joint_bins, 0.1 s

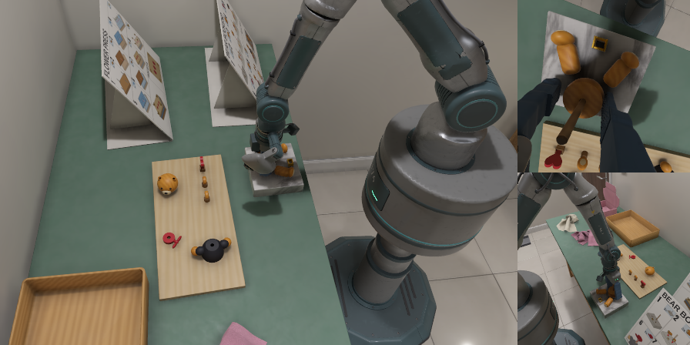R joints 5 39 123 -3 18 -8, 469 -43 54, 0 -2 -100, -12 99 -2, 66. Torso joints 249. Base. Camera 585 723 970, -8 -63 -77, -100 6 5

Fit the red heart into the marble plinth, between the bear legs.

128 125 128 128 131 120 186 128 128 128 128
